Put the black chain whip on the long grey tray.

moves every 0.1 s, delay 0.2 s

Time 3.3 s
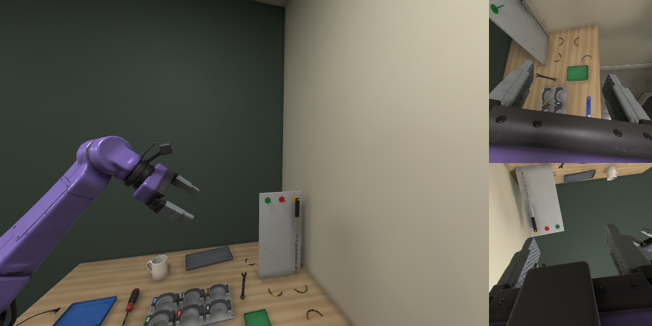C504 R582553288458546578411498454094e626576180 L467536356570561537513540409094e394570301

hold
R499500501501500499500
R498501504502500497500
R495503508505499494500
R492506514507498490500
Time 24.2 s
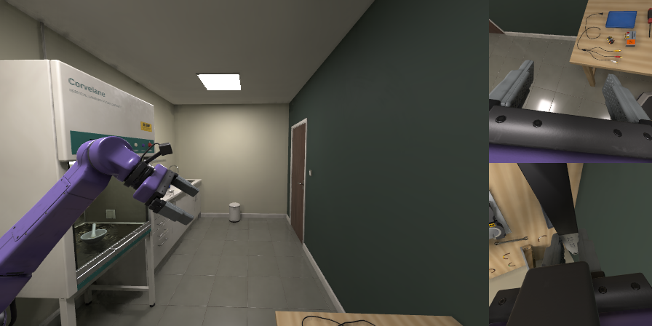C504 R657588280541578452591468526022e578537247 L467536356570561537513540409094e394570300

R527528453483509512500
R524525458485508512500
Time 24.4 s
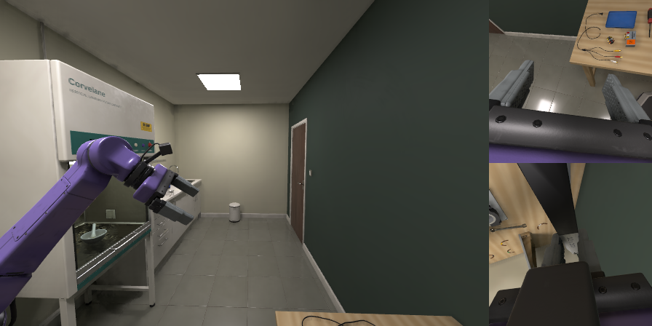C504 R663593272534574441594476523022e584541249 L467536356570561537513540409094e394570300

R520521464488507511500
R516516471491506509500
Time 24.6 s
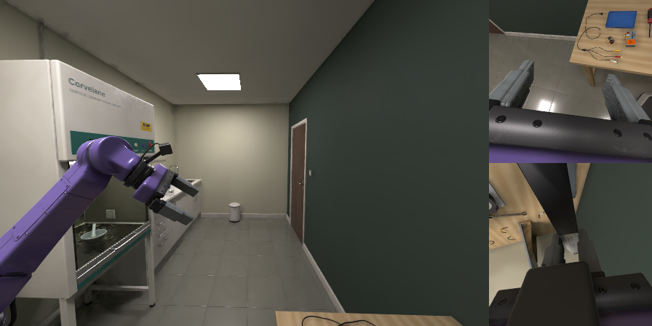C504 R667598264525570433597485520022e590545249 L467536356570561537513540409094e394570300

R512513477493505508500
R508509484495503505500
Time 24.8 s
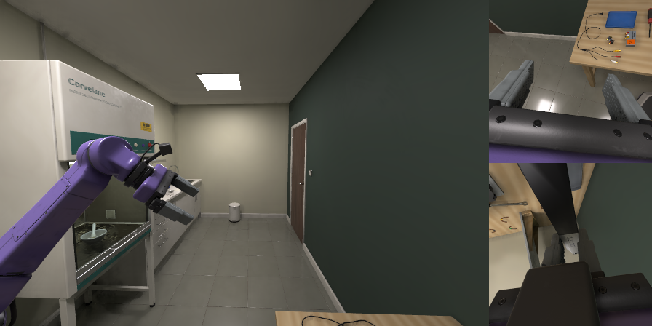C504 R670601259518567428598492517022e595549249 L467536356570561537513540409094e393570301

R505506489497502504500
R502502494498501502500
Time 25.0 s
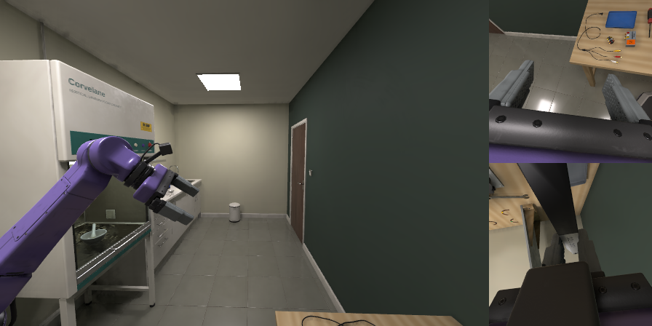C504 R672603255513564425599497515022e598552249 L467536356570561537513540409094e393570301

R501500497
hold
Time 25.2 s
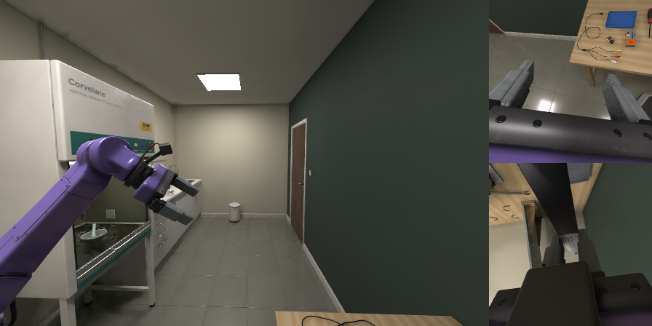C504 R673604253511563423599499514022e599553249 L467536356570561537513540409094e393570301

hold
hold
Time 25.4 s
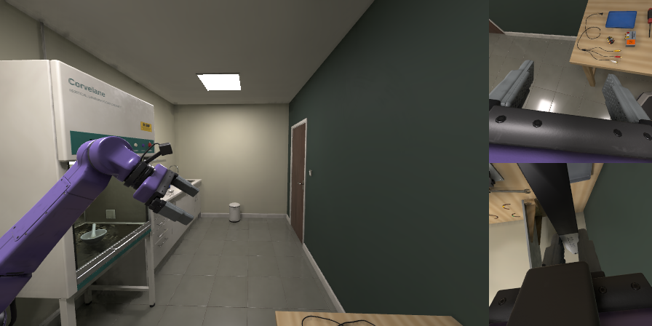C504 R674604253510563423599500513022e600553249 L467536356570561537513540409094e394570301

hold
hold
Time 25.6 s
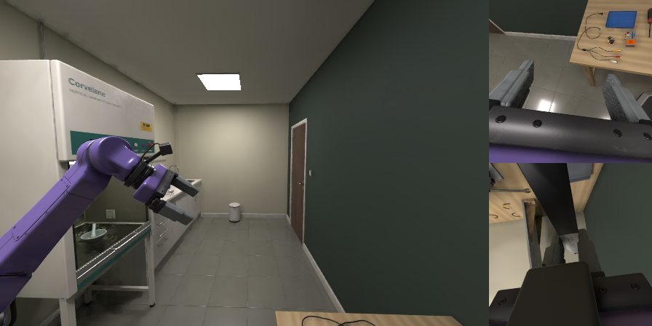C504 R674604253510563423599500513022e600553249 L467536356570561537513540409094e394570301

hold
hold
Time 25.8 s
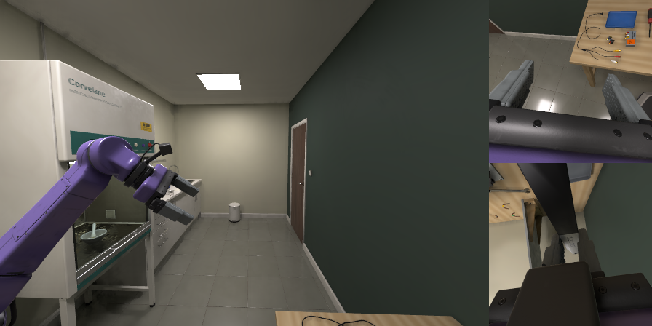C504 R674604253510563423599500513022e600553249 L467536356570561537513540409094e394570301

hold
R499503500501500500500
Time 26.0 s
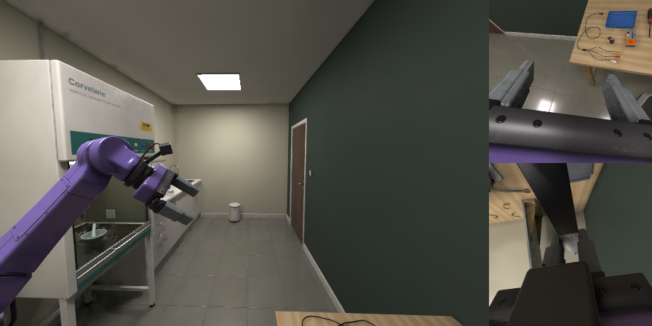C504 R674604253510563423599500513022e600553249 L467536356570561537513540409094e394570301

R499508500502500500500
R500517499504500500500
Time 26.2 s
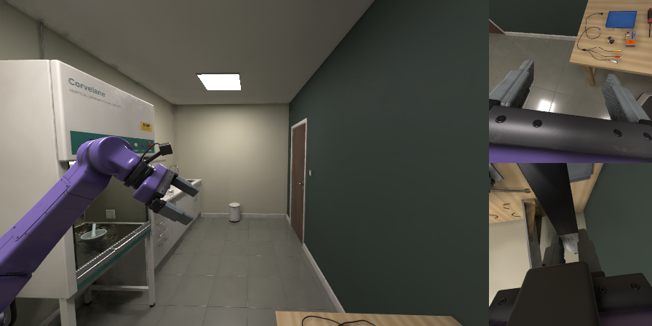C504 R674605253510563423599500513022e600553249 L467536356570561537513540409094e394570301

R501525497506501501500
R501537493508501501500
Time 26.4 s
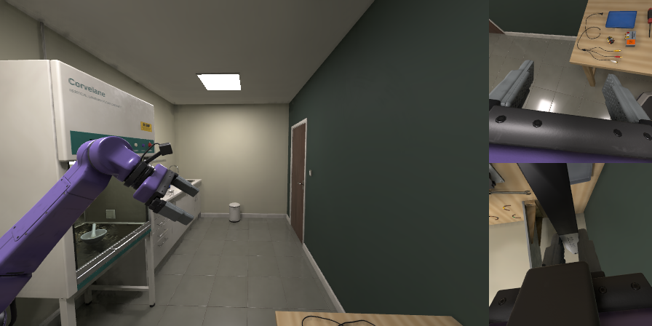C504 R674607253510564424599500513022e600553249 L467536356570561537513540409094e394570301

R501545489510501501500
R501552482510500501500
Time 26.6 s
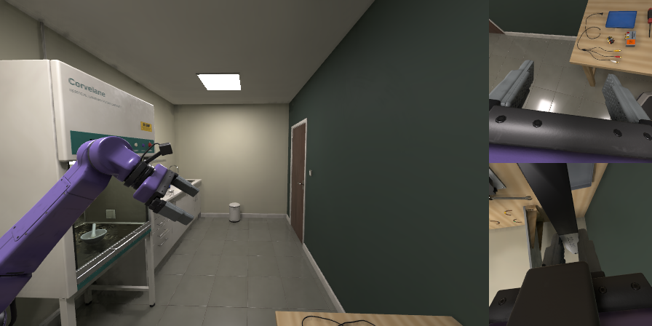C504 R674612252509567427599500513022e601553248 L467536356570561537513540409094e394570300

R500553474510500501500
R498550464509500501500
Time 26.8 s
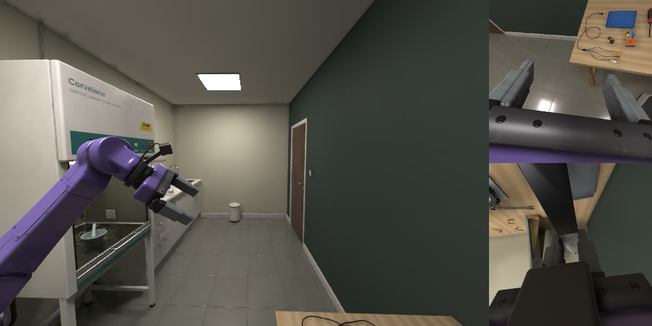C504 R674620250509571430599500512022e602552247 L467536356570561537513540409094e394570300

R496545457507500501500
R495543452505500501500
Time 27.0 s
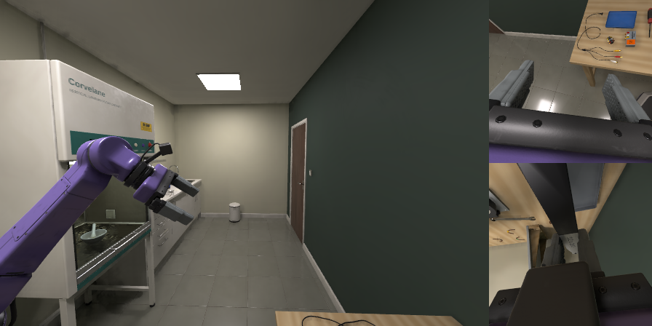C504 R674629245508575434599500512022e603551244 L467536356570561537513540409094e394570300

R495542451504500500500
R495542450
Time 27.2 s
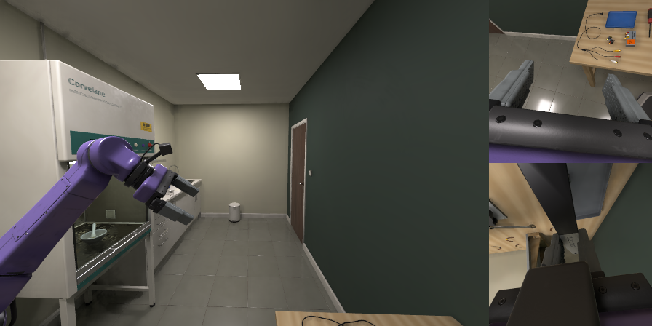C504 R673638235508577437599500512022e604550242 L467536356570561537513540409094e394570301

R496542452502500500500
R500542452
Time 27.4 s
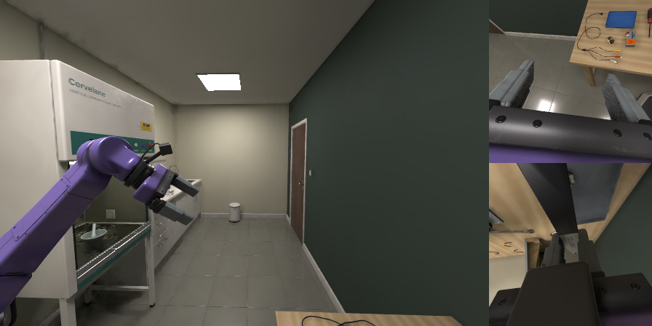C504 R673643229508578438599500512022e606550239 L467536356570561537513540409094e394570301

R505543454501500500500
R513544456501500500500
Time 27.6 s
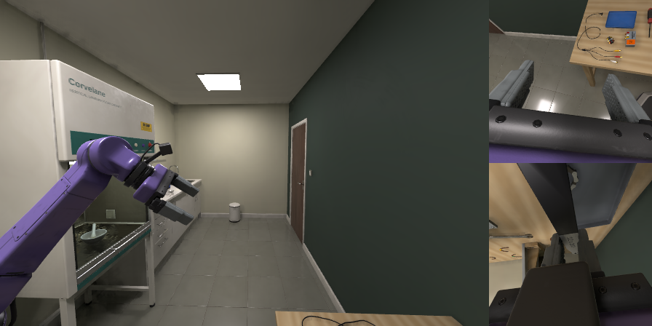C504 R673650221507579439599500512022e608551238 L467536356570561537513540409094e394570301

R521543459
R529537468
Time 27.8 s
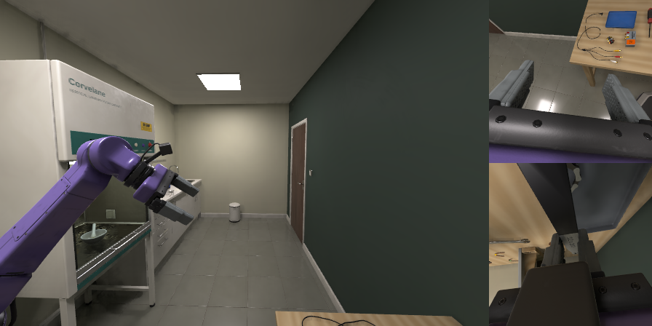C504 R674657214507579439599500512022e612554236 L467536356570561537513540409094e394570301

R533529477502499499500
R533519490
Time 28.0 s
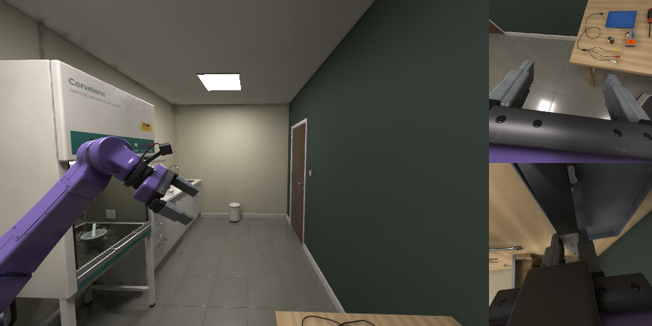C504 R678664208507579439599500511022e617560234 L467536356570561537513540409094e394570301

R530512500
R524508505501500500500
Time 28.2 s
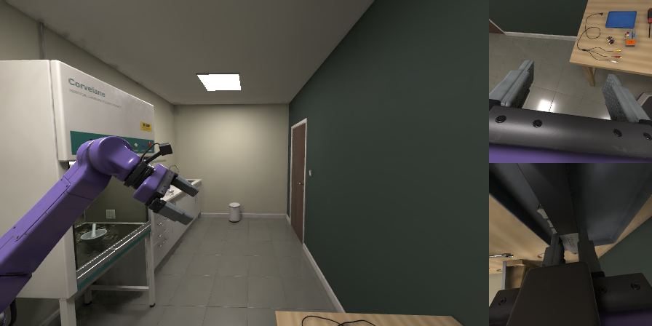C504 R685669205507580440599500512022e620565231 L467536356570561537512540409094e393570301

R518508506
R511507504
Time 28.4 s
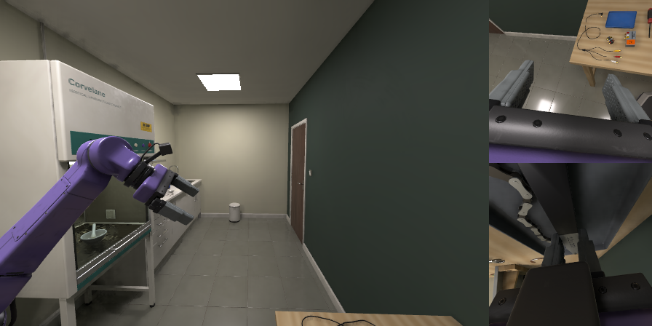C504 R688670206507580441599500512022e622569230 L467536356570561537513540409094e394570301

R506506502
hold
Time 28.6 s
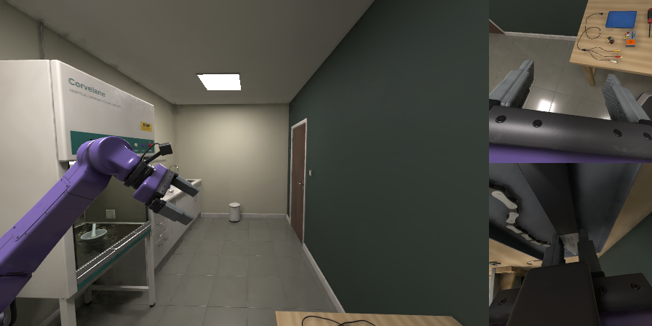C504 R690672207507580441599500512022e624572230 L467536356570561537513540409094e393570300

hold
hold
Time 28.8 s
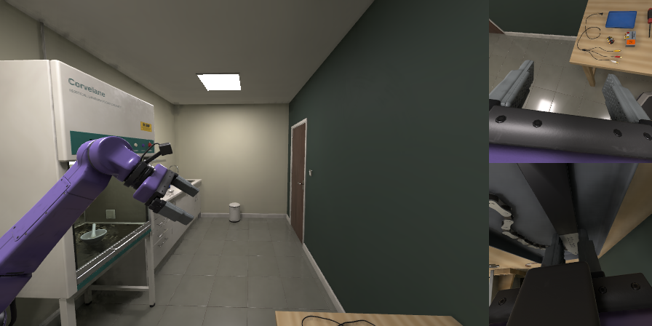C504 R691672207507580441599500512022e624573230 L467536356570561537513540409094e393570301

hold
hold
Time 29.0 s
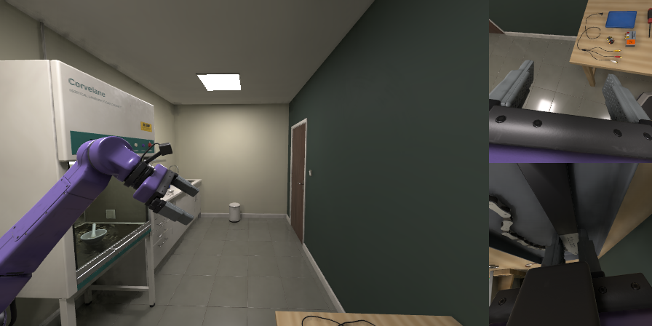C504 R691672207507580441599500512022e624573230 L467536356570561537513540409094e394570301

R500500500500500500512
hold
hold
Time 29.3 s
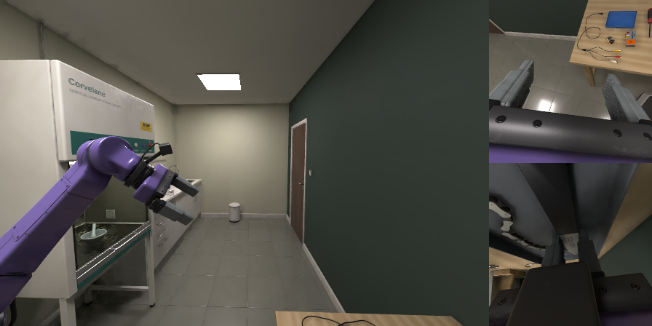C504 R691672207507580441599500512028e624573230 L467536356570561537513540409094e394570301

hold
R500497501
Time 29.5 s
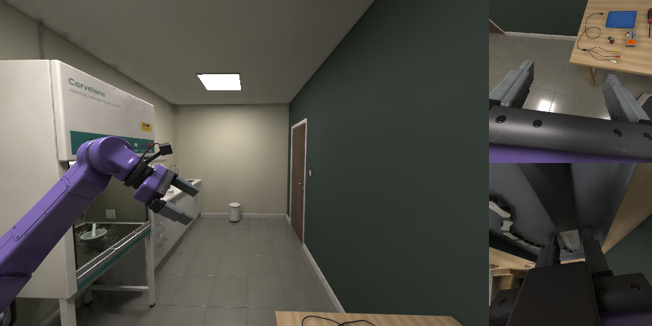C504 R691672207507580441599500512034e624573230 L467536356570561537513540409094e394570301

R499491501
R498480504
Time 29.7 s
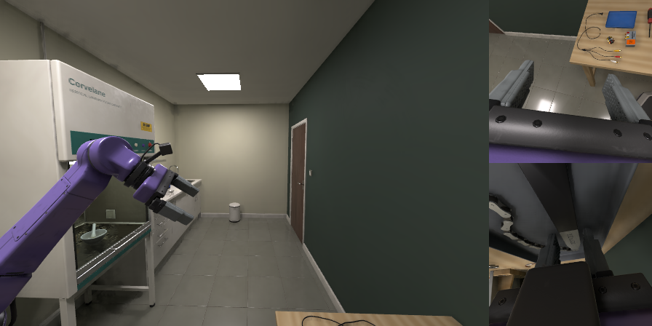C504 R691672207507580441599500512034e624573230 L467536356570561537513540409094e394570301

R496466507
R492453513
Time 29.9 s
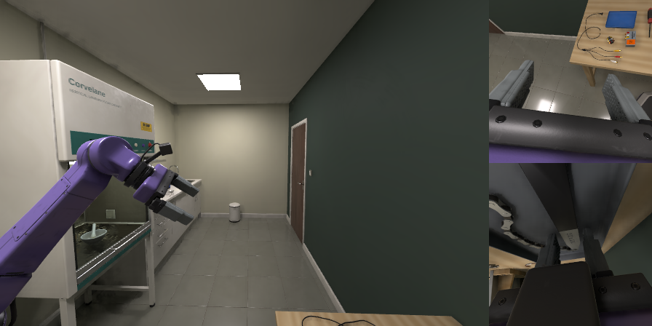C504 R691671207507580441599500512034e623571230 L467536356570561537513540409094e394570301

R487444518
R481442520500500500540
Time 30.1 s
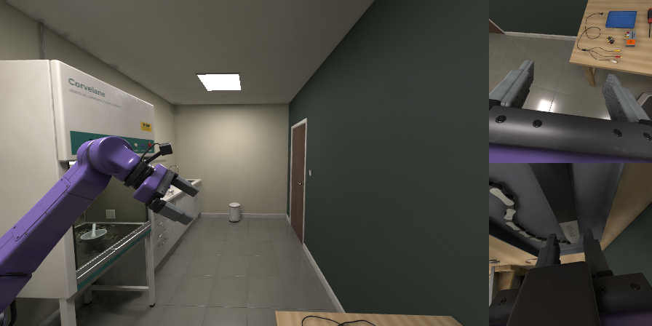C504 R690665208507580441599500512034e621566230 L467536356570561537513540409094e393570301

R478446521500500500540e474458501
R479456519500501500540e477466501
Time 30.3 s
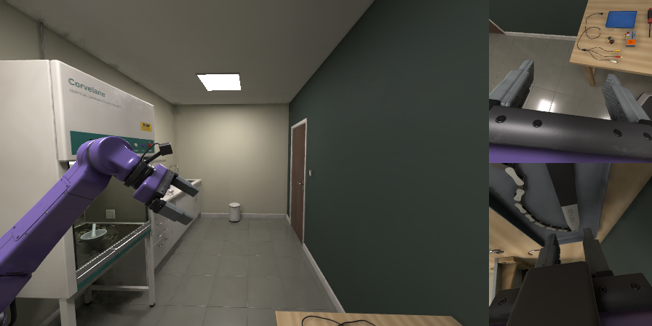C504 R688656211508580441599500512034e618559231 L467536356570561537513540409094e394570301

R483468515499501500520e482476501
R489481510e488486502
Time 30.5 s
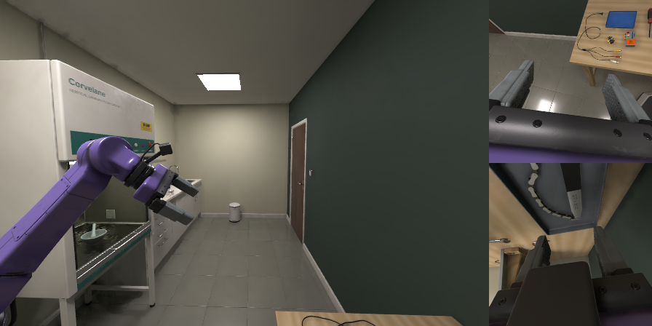C504 R685647215508581441599499513086e614552231 L467536356570561537513540409094e394570301

R494491505
R498497502500500501500
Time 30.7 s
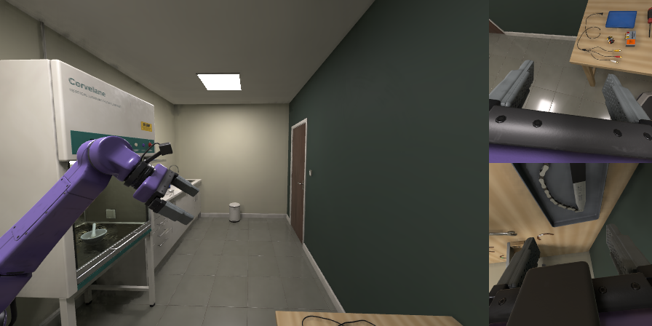C504 R682642217508580441599499512094e611549231 L467536356570561537513540409094e394570301

hold
hold
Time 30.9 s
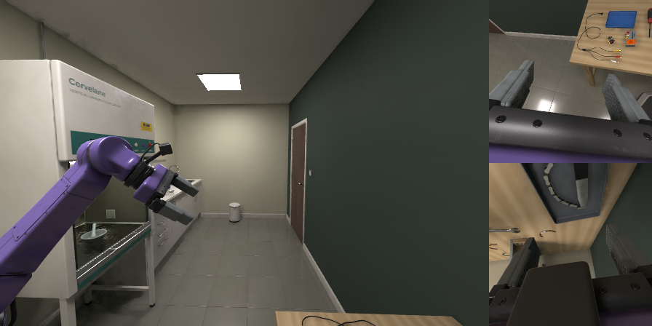C504 R681641218508580441599499512094e611548231 L467536356570561537513540409094e394570301

hold
hold
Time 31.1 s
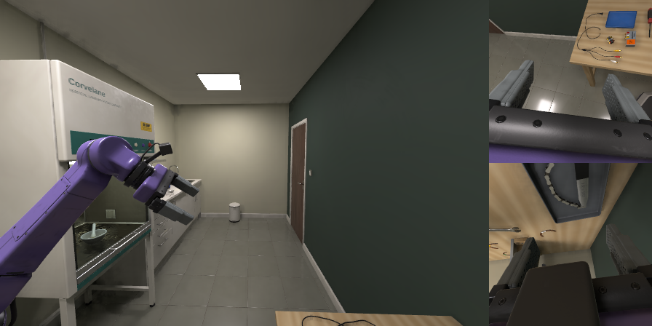C504 R681641218508580441599500512094e611548231 L467536356570561537513540409094e394570301

hold
hold
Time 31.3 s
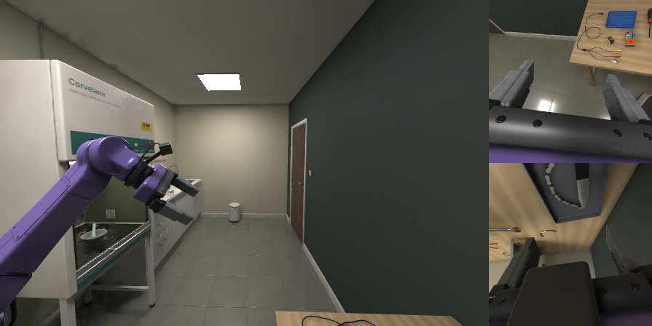C504 R681641218508580441599500512094e611548231 L467536356570561537513540409094e394570301

hold
hold
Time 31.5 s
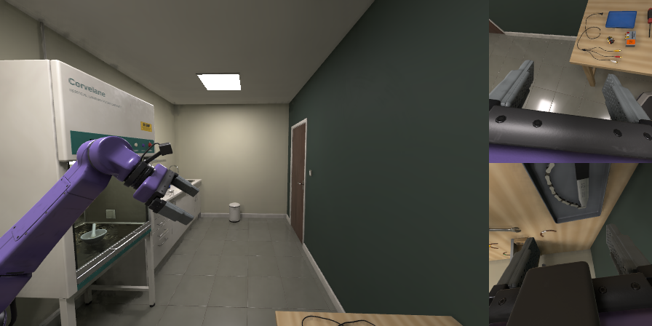C504 R681641218507580441599500512094e611548231 L467536356570561537513540409094e394570301

hold
hold
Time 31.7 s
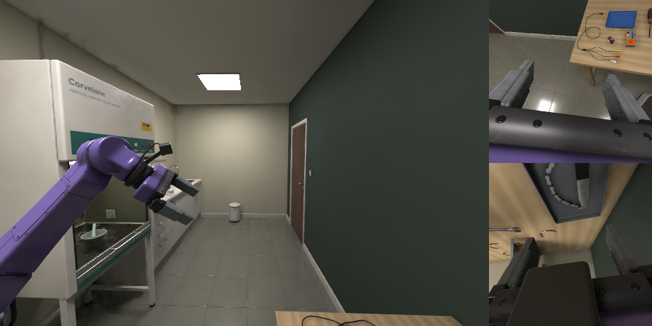C504 R681641218507580441599500512094e611548231 L467536356570561537513540409094e394570301

hold
hold
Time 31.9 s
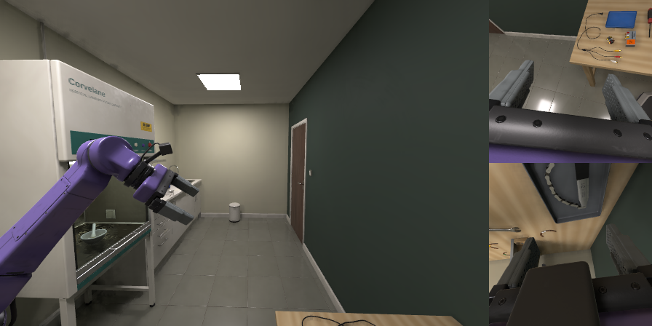C504 R681641218507580441599500512094e611548231 L467536356570561537513540409094e394570301

done
